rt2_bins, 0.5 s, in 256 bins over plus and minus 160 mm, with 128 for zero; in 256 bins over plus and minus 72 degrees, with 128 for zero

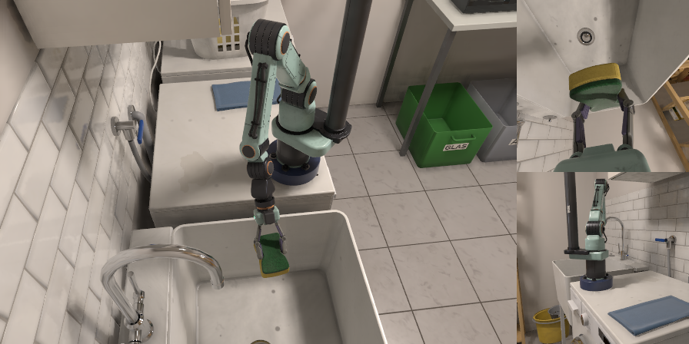R 331 167 409, 35 44 -83, -79 61 0, 44. Camera 700 427 1215, -51 -41 -76, -62 78 0

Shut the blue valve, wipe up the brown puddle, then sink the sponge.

0 134 153 48 128 128 158 137
